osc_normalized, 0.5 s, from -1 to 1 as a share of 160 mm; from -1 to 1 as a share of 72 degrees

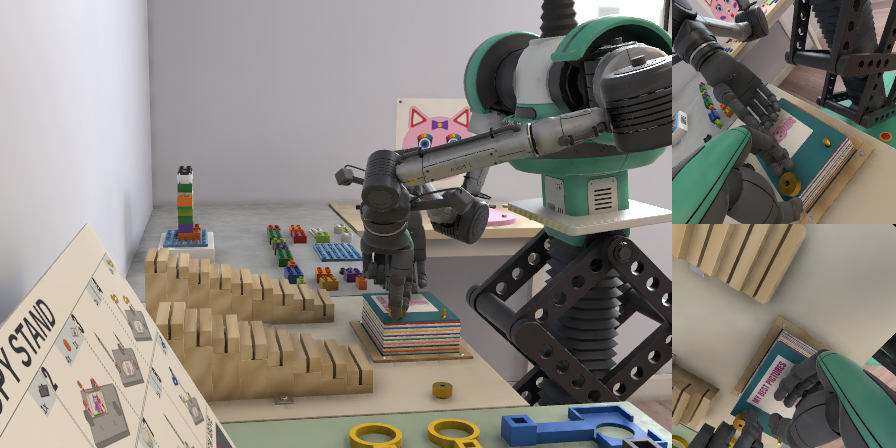R 365 156 94, 14 93 -35, 0 -35 -94, 14, tips 15 32 124, 21 61 125, 4 61 125, -13 62 121, -28 64 110. L 387 251 76, 0 1 -100, 32 95 1, 31, tips 15 -23 124, 24 -69 125, 6 -69 125, -10 -40 63, -21 -39 59. Base. Camera 664 1334 391, -17 -97 -17, -99 17 1

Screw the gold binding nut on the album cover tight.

[0.000, 0.000, 0.000, 0.000, 0.000, 0.000, 0.64, 0.000, 0.000, 0.000, 0.000, 0.000, 0.000, 0.000, 0.000, 0.000, 0.000, 0.000, 0.000, 0.000, 0.000, 0.000, 0.000, 0.011, -0.007, 0.002, 0.002, 0.681, 0.58, -0.001, -0.057, 0.000, 0.000, 0.032, 0.000, 0.000, 0.032, 0.000, 0.000, 0.000, 0.012, 0.000, 0.000, 0.000, 0.000, 0.000, 0.000]
